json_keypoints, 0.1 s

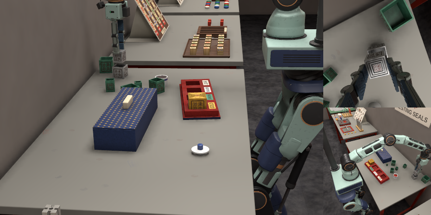R 669 -175 128, 0 1 -100, -17 -98 -1, 41. Base. Camera 219 1778 614, 13 -93 -35, -99 -13 -3
{"arm": {"points": [669.2, -176.1, 248.2, 674.6, -145.3, 128.4, 664.0, -205.4, 128.1]}, "base": [0.0, 0.0, 0.000]}

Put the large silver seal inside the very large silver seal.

{"arm": {"points": [673.8, -179.7, 245.2, 679.7, -154.2, 125.3, 670.7, -205.1, 125.2]}, "base": [0.2, 0.1, 0.000]}
